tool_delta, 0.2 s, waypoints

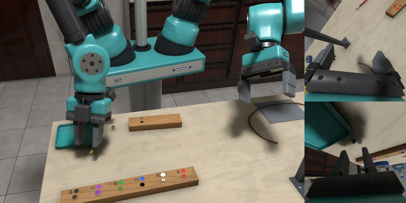R -160 462 485, -8 91 -40, 98 0 -19, 34. L 260 354 517, -9 64 -77, -67 54 52, 94. Camera 514, 0 58 81, 100 1 0

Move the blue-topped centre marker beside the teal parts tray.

R503500522501500501496 L500500500
